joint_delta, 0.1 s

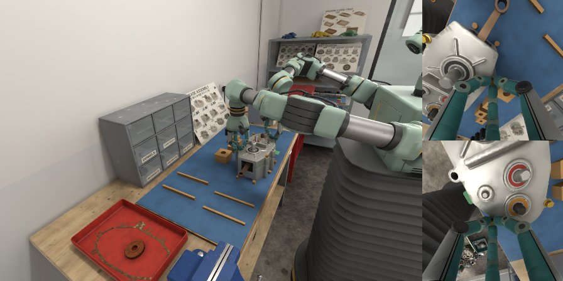R joints 113 24 -105 105 -99 96 -66, 459 -76 133, 0 0 -100, 40 -92 0, 6, tips 0 -12 147, 10 4 147, -9 5 146. L joints 105 9 -103 59 -106 108 68, 606 58 133, 0 0 -100, 58 81 0, 6, tips 0 11 147, 10 -6 147, -10 -5 146. Torso joints 354. Base. Camera 461 789 567, 30 -83 -47, -95 -31 -6

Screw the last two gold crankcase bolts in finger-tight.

R487504518501481518862494t500505497i495498498m504498498 L510497478500526482140494t500495498i495505497m506503497 B500500500
